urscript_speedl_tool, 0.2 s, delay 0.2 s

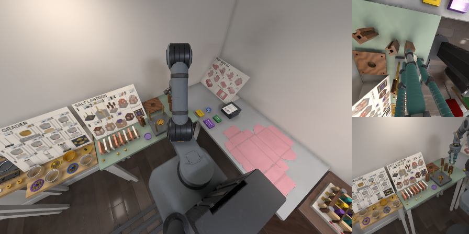R 5 673 631, 0 100 1, 99 0 -15, 36. Base. Camera 839, 0 81 59, 100 0 0

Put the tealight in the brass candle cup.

speedl(in_tool([-0.176, -0.174, 0.093, 0.00, 0.00, 0.00]), a=5)
rq_move(199)
set_base([0.000, 0.000, 0.00])
